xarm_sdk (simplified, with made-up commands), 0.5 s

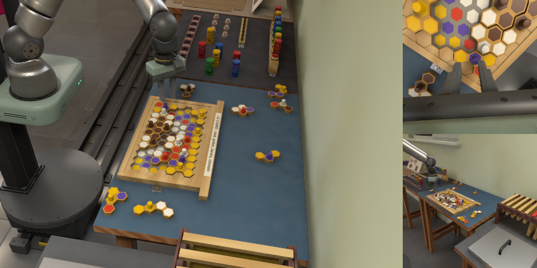R 501 -41 62, 6 -7 -100, -74 -67 0, 26. Base. Camera 700 -995 779, -7 74 -67, 99 14 6
arm.set_servo_cartesian([501.4, -41.3, 61.6, 180.0, -5.4, -48.0])
arm.set_gripper_position(198)
base.move(0.0, 0.0, 0.0)

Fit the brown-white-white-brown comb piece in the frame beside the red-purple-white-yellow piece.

arm.set_servo_cartesian([546.6, 62.9, 54.8, 179.8, -0.5, -11.1])
base.move(0.0, 0.2, 0.0)
